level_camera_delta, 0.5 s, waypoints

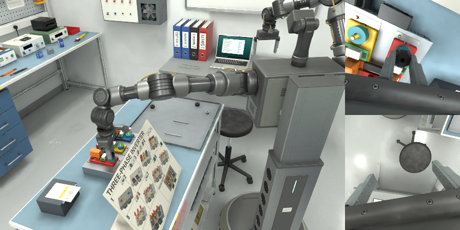R 518 581 1523, 0 100 0, -100 0 -5, 110. L -302 823 933, 1 100 1, -11 1 -99, 26. Base. Camera 928, -2 55 83, 100 3 0

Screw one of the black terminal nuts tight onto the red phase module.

R501500500 L500499499500579500474 B500500500
